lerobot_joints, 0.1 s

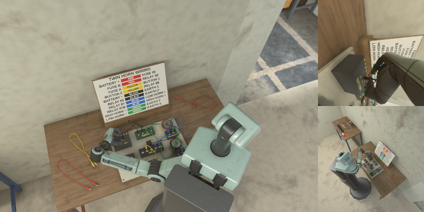R joints -106 29 68 -64 -102 25, 137 552 106, 64 -46 -62, 62 78 6, 10, tips 21 36 128, 24 78 130, 8 52 83, -13 50 72. Torso joints 690. Base. Camera -411 11 1574, 49 26 -83, 51 -86 3
{"j1.pos": -105.9, "j2.pos": 29.4, "j3.pos": 68.1, "j4.pos": -63.7, "j5.pos": -101.6, "j6.pos": 25.4, "grip.pos": 9, "thumb_x.pos": 21.1, "thumb_y.pos": 35.6, "thumb_z.pos": 128.4, "index_x.pos": 23.6, "index_y.pos": 78.0, "index_z.pos": 130.4, "middle_x.pos": 8.5, "middle_y.pos": 52.1, "middle_z.pos": 83.3, "ring_x.pos": -13.3, "ring_y.pos": 50.0, "ring_z.pos": 72.3, "t1.pos": 690.1, "forward.pos": 0.0, "left.pos": 0.0, "turn_left.pos": 0.0}

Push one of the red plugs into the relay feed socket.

{"j1.pos": -105.9, "j2.pos": 30.0, "j3.pos": 73.2, "j4.pos": -62.0, "j5.pos": -103.1, "j6.pos": 23.4, "grip.pos": 8, "thumb_x.pos": 21.9, "thumb_y.pos": 36.7, "thumb_z.pos": 128.4, "index_x.pos": 23.5, "index_y.pos": 76.8, "index_z.pos": 130.5, "middle_x.pos": 7.5, "middle_y.pos": 52.0, "middle_z.pos": 87.8, "ring_x.pos": -13.3, "ring_y.pos": 49.1, "ring_z.pos": 78.2, "t1.pos": 690.1, "forward.pos": 0.2, "left.pos": 0.0, "turn_left.pos": 0.0}
